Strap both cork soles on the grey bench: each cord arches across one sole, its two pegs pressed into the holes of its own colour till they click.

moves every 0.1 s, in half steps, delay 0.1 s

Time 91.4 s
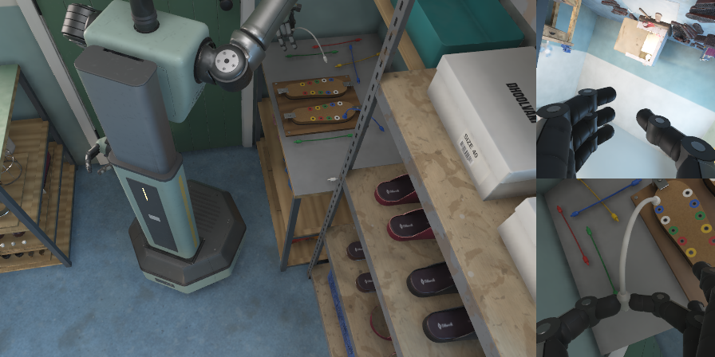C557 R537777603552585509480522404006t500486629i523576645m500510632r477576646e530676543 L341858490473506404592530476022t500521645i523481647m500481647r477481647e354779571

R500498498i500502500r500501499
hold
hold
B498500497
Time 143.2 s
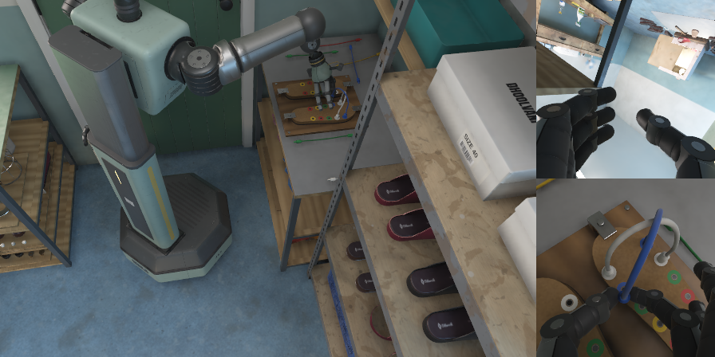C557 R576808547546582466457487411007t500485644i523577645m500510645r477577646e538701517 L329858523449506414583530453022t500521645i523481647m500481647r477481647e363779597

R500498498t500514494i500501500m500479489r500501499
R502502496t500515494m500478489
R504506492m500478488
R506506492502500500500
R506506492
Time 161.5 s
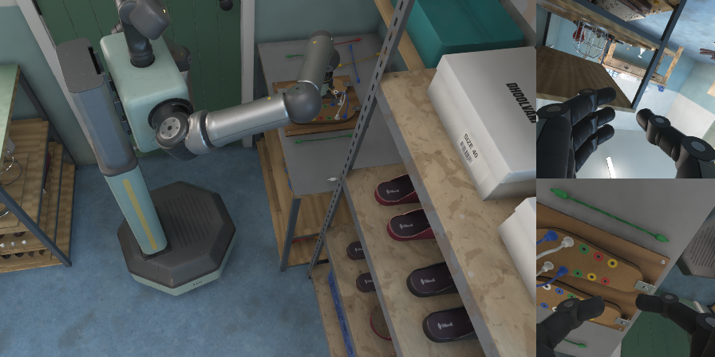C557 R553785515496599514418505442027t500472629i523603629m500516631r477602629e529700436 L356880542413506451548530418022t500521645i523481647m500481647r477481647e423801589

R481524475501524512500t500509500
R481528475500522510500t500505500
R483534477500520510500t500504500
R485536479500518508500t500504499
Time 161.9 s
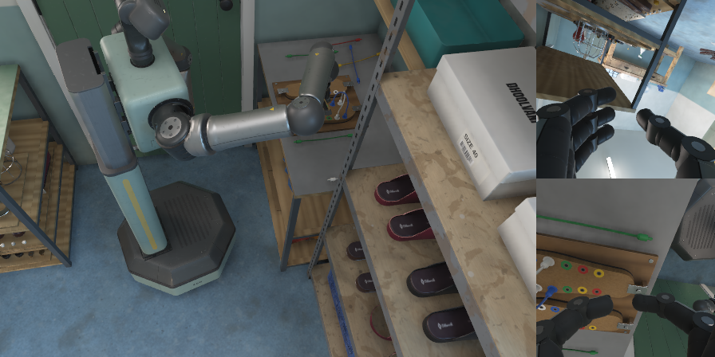C557 R549791509490598515409497460016t500480630i523603629m500514631r477602629e531706428 L356880542413506451548530418022t500521645i523481647m500481647r477481647e423801589

R485540479500516508500t500501499m500497499
R485542481500514508500t500505497i500496503m500491496r500496503
R489542484500512506500t500502500i500500499m500501500r500500499
R489544484500512506500t500502500i500501499m500503501r500501499
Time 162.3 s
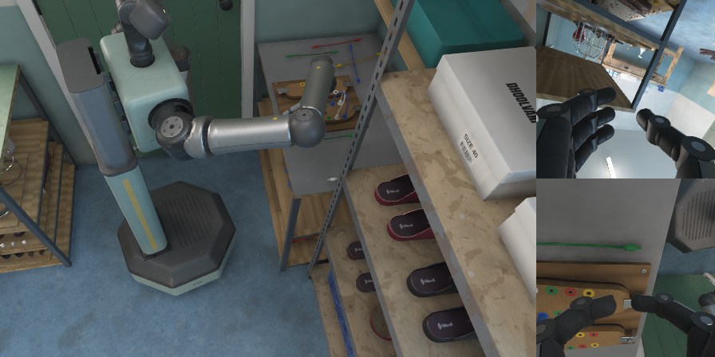C557 R546800505486598517405492471009t500483628i523601631m500510629r477600631e532713424 L356880542413506451548530418022t500521645i523481647m500481647r477481647e423801589

R489542485500510506500m500505502
R489544487500508504500i500501500e502520492
R490544490500506502500
R492544490500506502500i500499501
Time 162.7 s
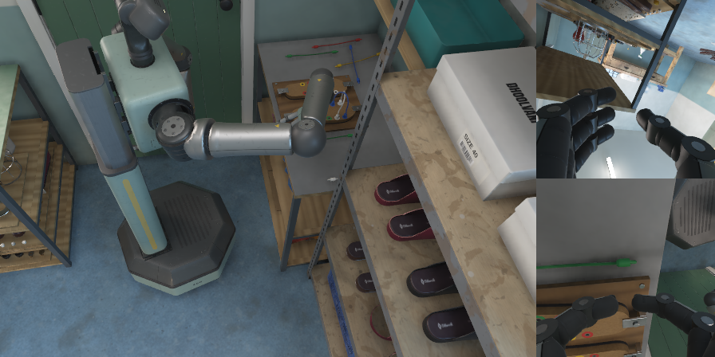C557 R544810502484597517403488478012t500484629i523603629m500514631r477603629e533718422 L356880542413506451548530418022t500521645i523481647m500481647r477481647e423801590

R494536492500504502500e504530496
R496530492e504528496
R498520496500502500500i500502498
R496512498
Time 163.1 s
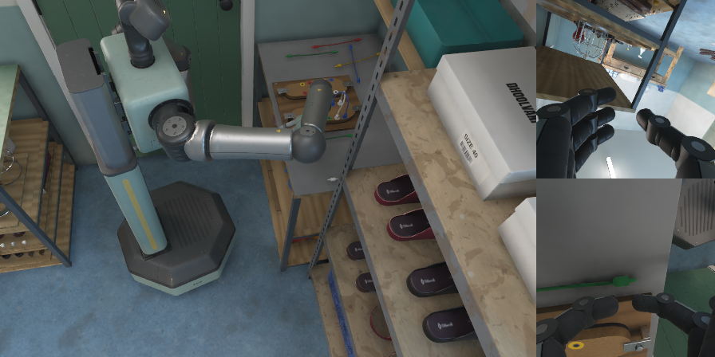C557 R543818501483597518403487480012t500484629i523600631m500514631r477603629e534723421 L357880542413506451548530418022t500521645i523481647m500481647r477481647e423801589

R496506500
hold
hold
hold
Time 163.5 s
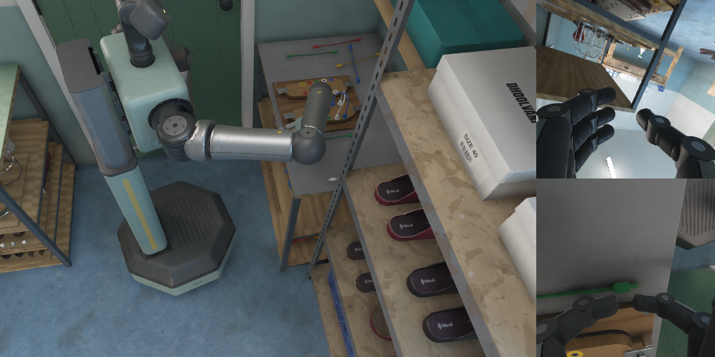C557 R543819501483597518403487481012t500484629i523601631m500514631r477603629e534724421 L356880542413506451548530418022t500521645i523481647m500481647r477481647e423801589

R495500516502498500500
R493504534
R492512536
R495516528
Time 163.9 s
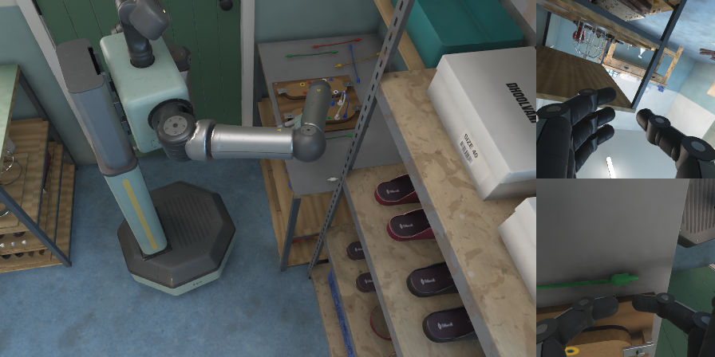C557 R542821507483597518403487480012t500484629i523601631m500514631r477603629e535725425 L356880542413506451548530418022t500521645i523481647m500481647r477481647e423801589

R497520514
R498524504
R498520498
R498514496
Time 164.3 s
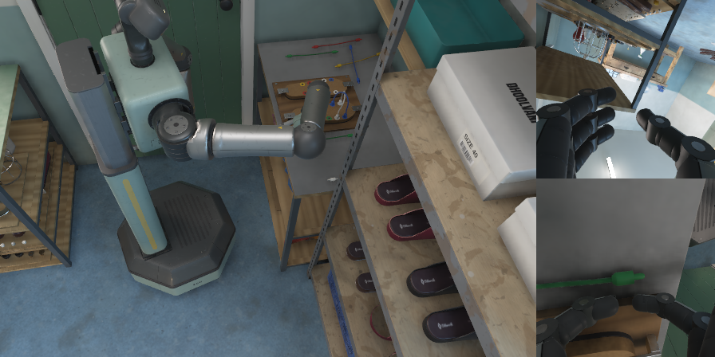C557 R541825509483597518403487480012t500484629i523601631m500514631r477603629e535728428 L357880542413506451548530418022t500521645i523481647m500481647r477481647e423801589

R500506492
R501502486
R503498480
R503498476
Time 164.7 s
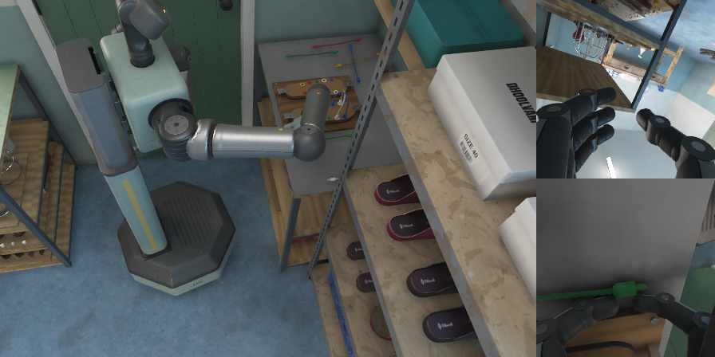C557 R542827506483597518403487480012t500484629i523601631m500514631r477603629e535728426 L356880542413506451548530418022t500521645i523481647m500481647r477481647e423801589

R503498474
R503494474
R501474484500496500500
R498454492500490500500t500498500m500502500
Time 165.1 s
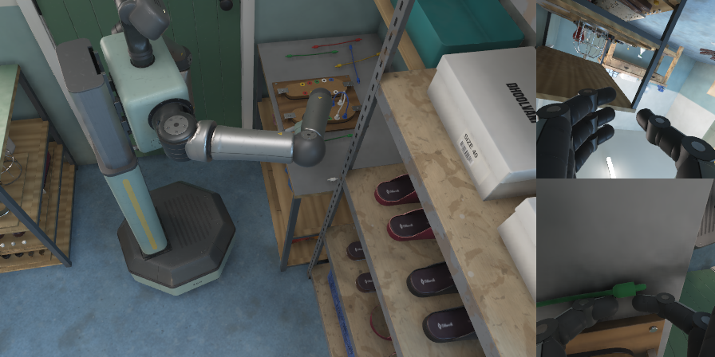C557 R543824501483597518403487479012t500484629i523601631m500514631r477603629e534727421 L356880542413506451548530418022t500521645i523481647m500481647r477481647e423801589

R498454498498466500500t500495500m500505500
R500466498496442498500e500456544
R502480498498430500500
R502490496500426502500
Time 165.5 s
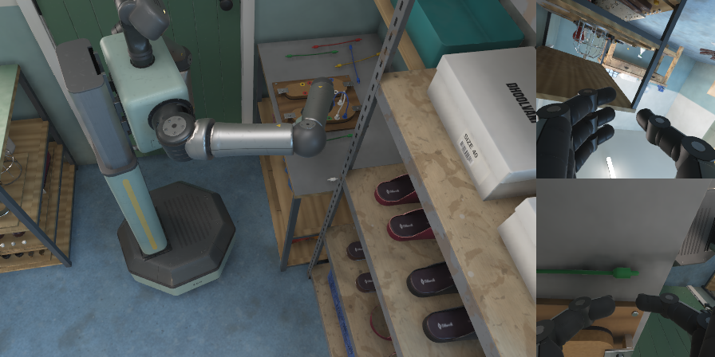C557 R543817500478597510418487445021t500480629i523601631m500518631r477603629e534719428 L356880542413506451548530418022t500521645i523481647m500481647r477481647e423801590

R500496494502426504500
R500498494502426508500
R502498494504426510500
R502500496506426510500
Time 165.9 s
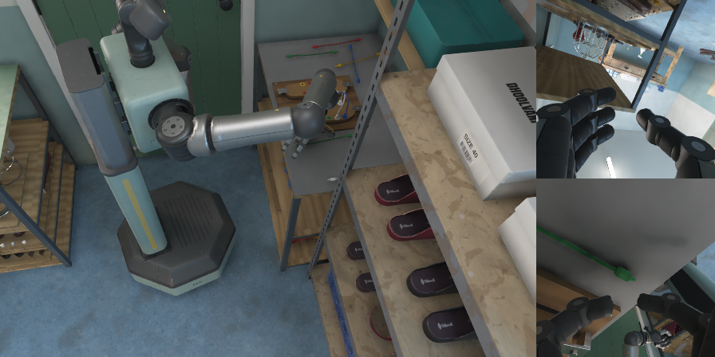C557 R544817499470595497460485409022t500479628i523601631m500519631r477603629e533715440 L356880542413506451548530418022t500521645i523481647m500481647r477481647e423801590

R500502494505428512500
R500502494507430514500
R500502496507440514500
R500502496505454512500
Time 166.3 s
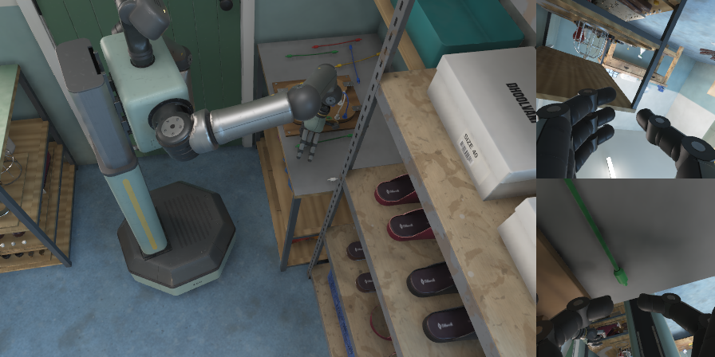C557 R544817498465592485511488401022t500479629i523601631m500519631r477603629e531713453 L356880542413506451548530418022t500521645i523481647m500481647r477481647e423801590

R500502496504466510500
R500500496504478506500
hold
hold
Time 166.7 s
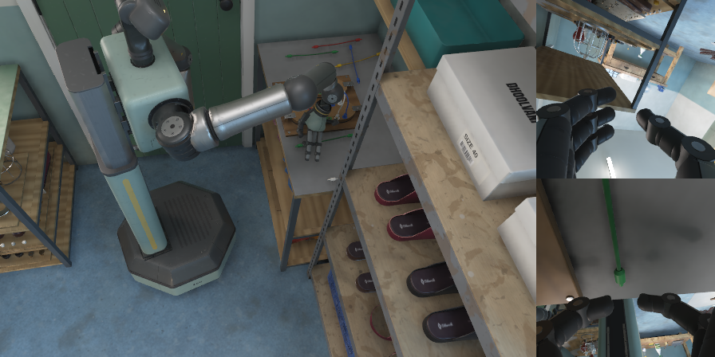C557 R544818497463591481529492405022t500479629i523601631m500519631r477603629e529712458 L356880542413506451548530418022t500521645i523481647m500481647r477481647e423801590

R498500498500500500500
hold
hold
R496502500
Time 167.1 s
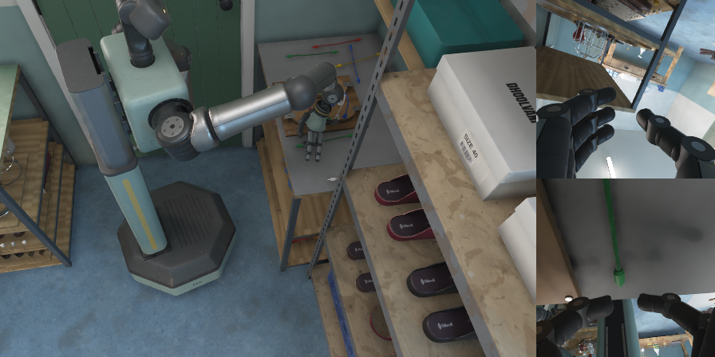C557 R544818497463591481529491405022t500479629i523601631m500519631r477603629e529712458 L356880542413506451548530418022t500521645i523481647m500481647r477481647e423801590

R492506500500502500500
R492508500500504500500
R494508500500504500500
R496510498
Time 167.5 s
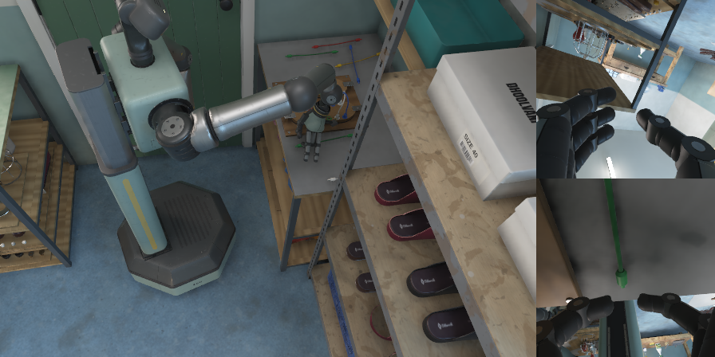C557 R543820498463591481527491404022t500479629i523601631m500519631r477603629e530714458 L356880542413506451548530418022t500521645i523481647m500481647r477481647e423801590

R498512498
R498510498
R498510498
R498510498
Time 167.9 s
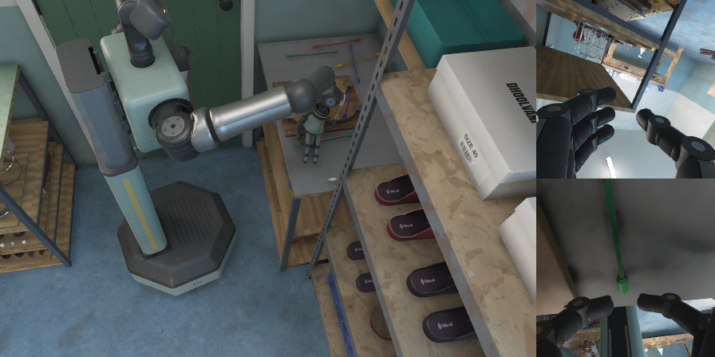C557 R543822498463591481527491404022t500479629i523601631m500519631r477603629e530716458 L356880542413506451548530418022t500521645i523481647m500481647r477481647e423801590

R498510498
R498510498
R498510498
R500510498
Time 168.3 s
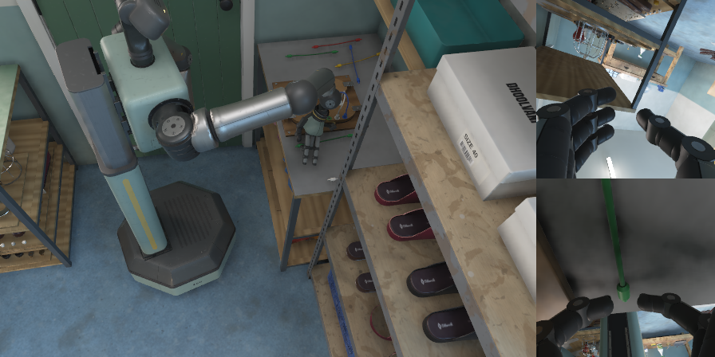C557 R543825498463591481527491404022t500479629i523601631m500519631r477603629e530717459 L356880542413506451548530418022t500521645i523481647m500481647r477481647e423801590

R500510500
R498510500
R498510498
R498510498
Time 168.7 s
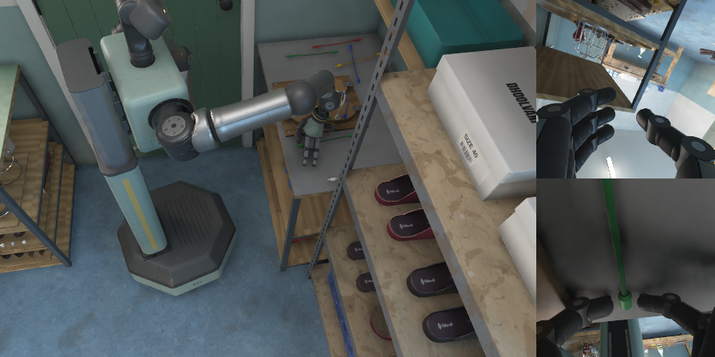C557 R543827498463591481527491404022t500480628i523601631m500519631r477603629e530719459 L356880542413506451548530418022t500521645i523481647m500481647r477481647e423801590

R498498498
Rt500499501
hold
hold
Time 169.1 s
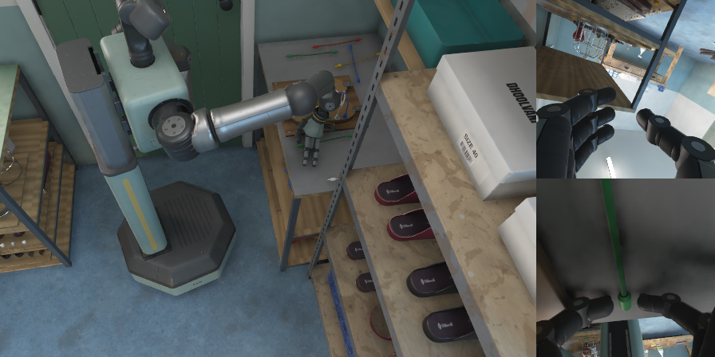C557 R543827498463591482527492404022t500479629i523601631m500519631r477603629e530719459 L356880542413506451548530418022t500521645i523481647m500481647r477481647e423801589

R498498498
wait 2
R500498500
R502500500t500504500i500502498m500496500
Rt500505500m500495500
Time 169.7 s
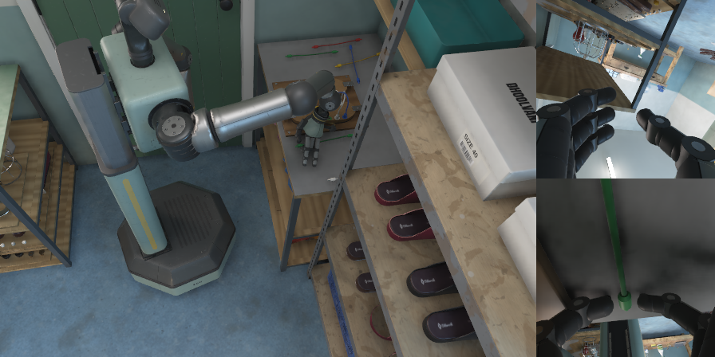C557 R543827498463591481527492404021t500480629i523601631m500518631r477603629e530719459 L356880542413506451548530418022t500521645i523481647m500481647r477481647e423801590

Rm500495500
R498498498t500504500m500495500
Rt500503500m500495500
Rt500503500m500495500
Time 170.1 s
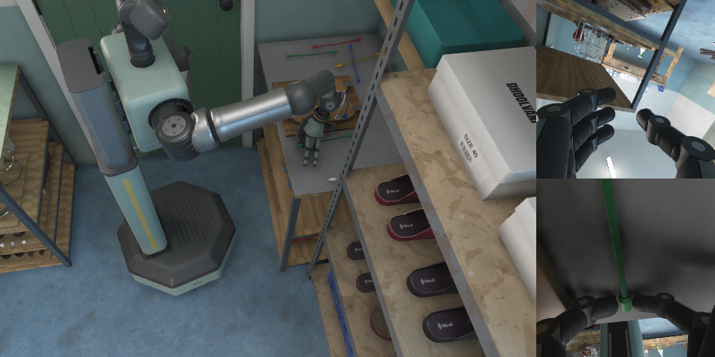C557 R544827498463591481527491404010t500484629i523600631m500512631r477603629e530719460 L356880542413506451548530418022t500521645i523481647m500481647r477481647e423801590

Rt500503500m500495500
Rt500500499i500502498m500498498r500499501
Rt500502498i500499500m500495497r500495504
Ri500496503m500495496r500494505
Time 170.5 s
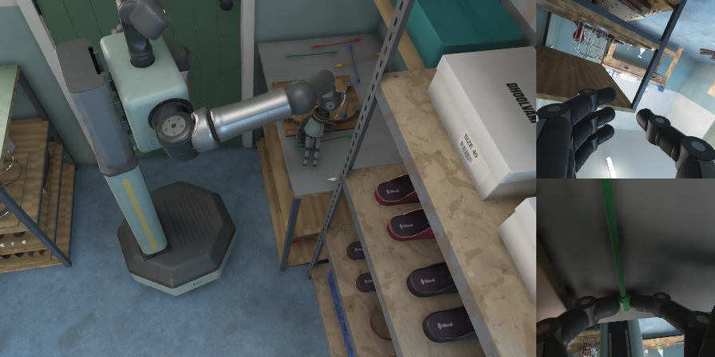C557 R544827498463591481527491404008t500485629i523600632m500511631r477602629e530719460 L356880542413506451548530418022t500521645i523481647m500481647r477481647e423801590

R498500498t500504498i500495504m500494497r500494505
R498502498i500496503m500495498r500494505
Rt500503499i500496503r500494505
R498504500i500496503r500493505
